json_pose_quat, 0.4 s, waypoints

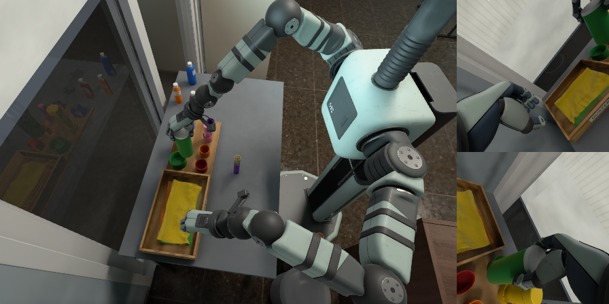R 622 -47 215, 3 -3 -100, 99 17 3, 50, tips 13 6 105, 18 67 106, 4 68 106, -10 64 102. L 564 277 257, 13 -5 -99, -96 25 -14, 24, tips 12 -21 104, 17 -58 105, 3 -58 105, -10 -58 102. Base. Camera 500 461 971, -5 -50 -87, -100 7 1
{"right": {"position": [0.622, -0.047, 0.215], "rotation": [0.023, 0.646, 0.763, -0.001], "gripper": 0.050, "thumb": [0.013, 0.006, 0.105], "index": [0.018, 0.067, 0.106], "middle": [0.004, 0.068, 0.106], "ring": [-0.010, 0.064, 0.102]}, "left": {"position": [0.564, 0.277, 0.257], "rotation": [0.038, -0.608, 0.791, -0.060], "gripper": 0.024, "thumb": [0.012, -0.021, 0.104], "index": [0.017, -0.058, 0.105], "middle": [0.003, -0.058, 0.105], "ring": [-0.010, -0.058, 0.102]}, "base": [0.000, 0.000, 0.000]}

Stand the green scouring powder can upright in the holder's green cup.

{"right": {"position": [0.662, -0.049, 0.188], "rotation": [0.024, 0.648, 0.761, 0.001], "gripper": 0.036, "thumb": [0.013, 0.025, 0.104], "index": [0.018, 0.059, 0.105], "middle": [0.004, 0.056, 0.103]}, "left": {"position": [0.563, 0.277, 0.257], "gripper": 0.025, "thumb": [0.013, -0.020, 0.105], "index": [0.018, -0.059, 0.105], "middle": [0.003, -0.059, 0.106], "ring": [-0.010, -0.057, 0.102]}, "base": [0.000, 0.000, -0.001]}
